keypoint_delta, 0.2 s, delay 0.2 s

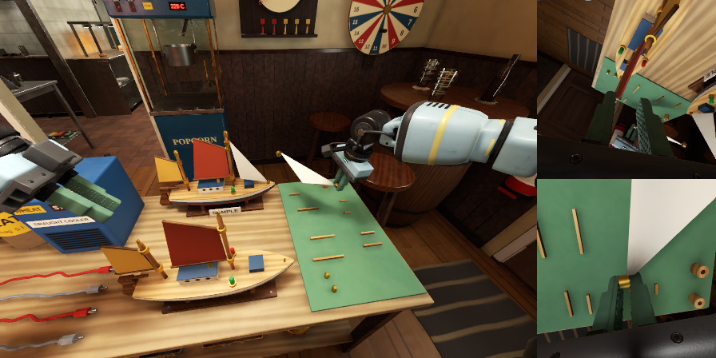R 223 401 460, -10 99 12, -28 -14 95, 10. L -267 238 214, 61 79 1, -29 21 94, 24. Base. Head -8 39. Camera 585, 0 63 77, 100 0 0

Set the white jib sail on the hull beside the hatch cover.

R508482426443484548435470530 L593457528476519467490503478 E500500
